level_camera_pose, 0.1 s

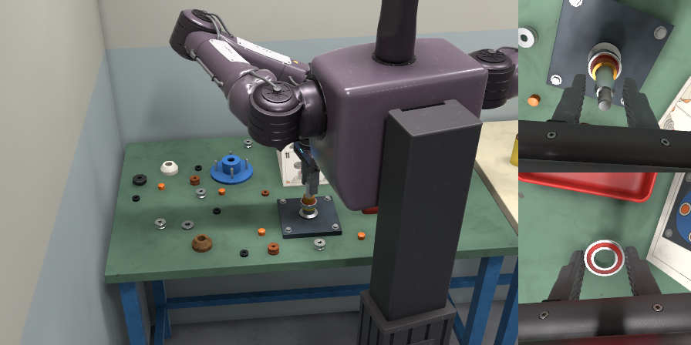R 460 998 1436, -1 100 0, -34 0 94, 41. L 109 937 1317, 0 100 0, -33 0 94, 38. Base. Camera 1047, -1 56 83, 100 2 0
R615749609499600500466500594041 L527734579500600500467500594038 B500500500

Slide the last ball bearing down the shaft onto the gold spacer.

R608743606500600500466500594035 L527723580500600500467500594038
